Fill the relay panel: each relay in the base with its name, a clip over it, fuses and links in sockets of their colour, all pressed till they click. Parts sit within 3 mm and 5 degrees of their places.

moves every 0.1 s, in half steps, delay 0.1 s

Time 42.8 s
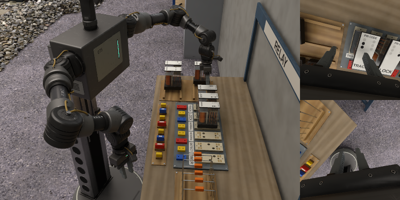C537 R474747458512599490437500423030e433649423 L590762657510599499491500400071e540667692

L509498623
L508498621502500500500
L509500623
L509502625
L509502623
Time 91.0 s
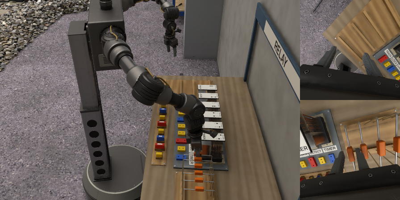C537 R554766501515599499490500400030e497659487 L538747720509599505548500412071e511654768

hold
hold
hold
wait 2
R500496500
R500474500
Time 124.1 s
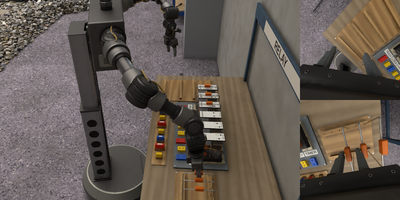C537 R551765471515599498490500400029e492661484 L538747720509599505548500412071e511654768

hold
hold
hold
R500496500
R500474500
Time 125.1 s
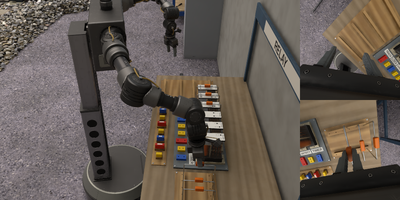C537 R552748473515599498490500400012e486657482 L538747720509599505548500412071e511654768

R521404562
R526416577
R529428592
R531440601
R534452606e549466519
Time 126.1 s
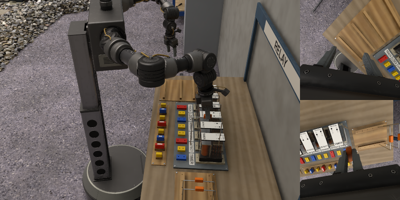C537 R565719517515599498490499400012e501642489 L538747720509599505548500412071e511654768

R534492614e576472556
R536494615
R536496615
R536498615
R536500615
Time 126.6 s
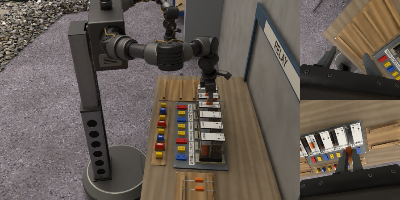C537 R572717542515599498490499400012e519634504 L538747720509599505548500412071e511654768

R534500612
R535502610
R531506601
R524520577
R514540548
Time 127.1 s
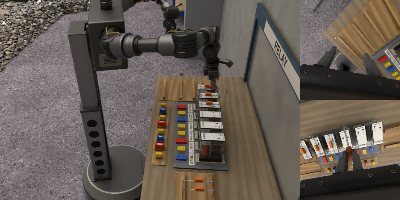C537 R581718572514599498490500400012e536633524 L538748720509599505548500412071e511654768

R507570522
R503598505
R498614498
R499620496
R498614500e510568508
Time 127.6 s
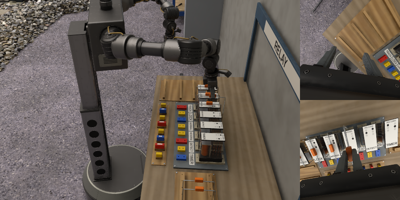C537 R582738576514599498490500400012e542644530 L538747720509599505548500412071e511654768

R500606500e511562515
R500582500
R498562500
R498530500
hold
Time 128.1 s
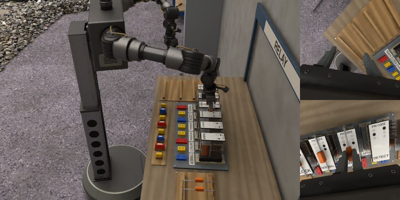C537 R582760576514599498490500400012e544658533 L538747720509599505548500412071e511654768

hold
hold
hold
R502504500
R502508498
R500518500
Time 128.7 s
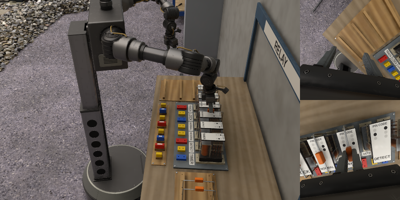C537 R582761576515599499490500400012e544659534 L538747720509599505548500412071e511654768

R498524500
R498532500
R500532500
R500530500
R500538498
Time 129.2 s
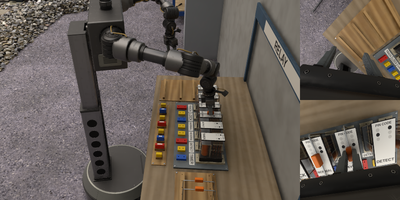C537 R582765576515599499490500400012e544663535 L537747720509599505548500412071e511654768

R500542498500500500500
hold
R500532498
R500518498
R500510498
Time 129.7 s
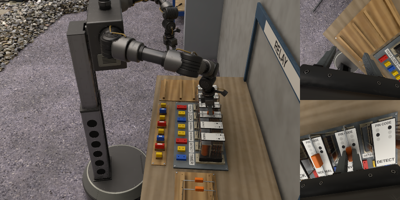C537 R582765576517599498490500400012e544663534 L537747720509599505548500412071e511654767

R500504498
R500502498
hold
hold
R500502500499500504517
hold
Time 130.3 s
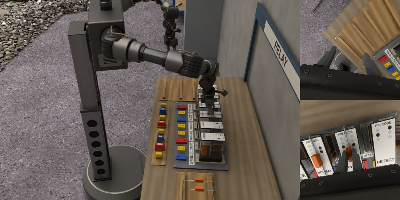C537 R582765576517599499490500400012e544663534 L537747720509599505548500412071e511654768

hold
hold
R500500500
hold
R500494500
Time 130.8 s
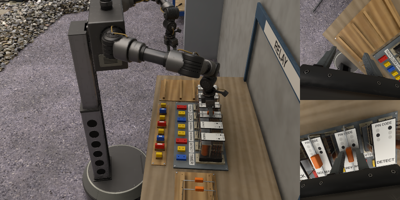C537 R582765576515599498490500400029e544663534 L538747720509599505548500412071e511654768

R500476500
R499458496
R492460472
R482478443e473476447
R473492412e459484427 Le498498500
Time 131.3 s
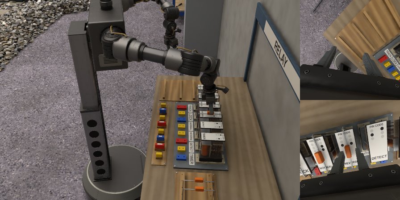C537 R582758573515599498490500400029e543659532 L538748720509600505548500412071e511654768

R467496392e447486414
R465500383e438492410
R465498382e433492413
R466498386
R464500385500500500500
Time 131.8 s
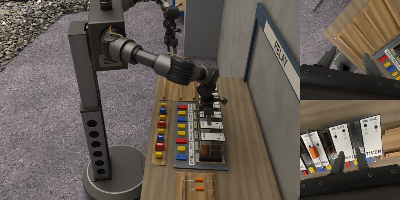C537 R574758546515599498490500400029e530656512 L538747720509599505548500412071e511654768

R466500386
R465500383
R466500384
R465500383
R465500383
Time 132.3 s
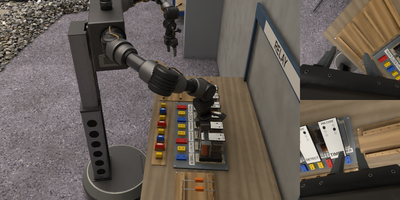C537 R566758518515599499490500400029e512656495 L538747720509599505548500412071e511654768

R464500385
R466500386500500500500
R466500384
R466500384
R466500386
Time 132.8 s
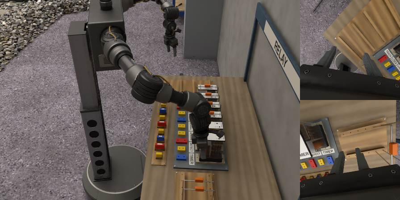C537 R558758489515599499490500400029e497657486 L538747720509599505548500412071e511654768

R466500388
R467502390
R473510412
R482520434
R491534467
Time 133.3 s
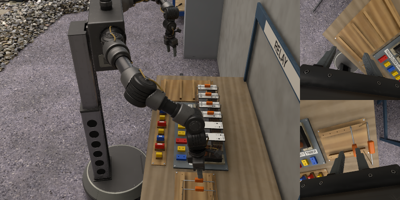C537 R551759464515599499490500400029e490659484 L537747720509599505548500412071e511654768

R497540487
R500530500
hold
hold
hold
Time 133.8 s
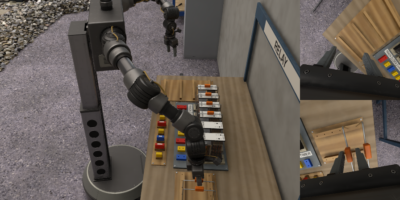C537 R551766461515599499490500400029e493662485 L538747720509599505548500412071e511654768

hold
R500500500500500500470
hold
hold
hold
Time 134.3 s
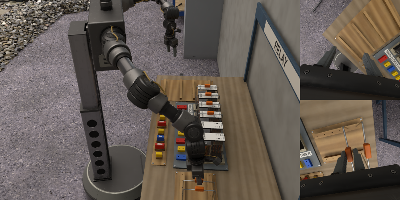C537 R551766461515599499490500400013e493662485 L538747720509599505548500412071e511654768

hold
hold
R500494502
R500474502
R500448502
R501418506
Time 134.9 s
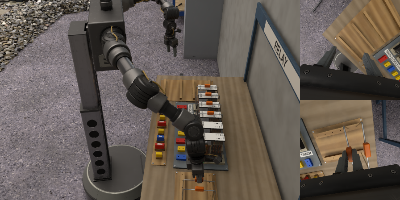C537 R551763461515599498490500400012e492661484 L538747720509599505548500412071e511654768

R505396515
R510390531
R516394547
R523406564
R528416578
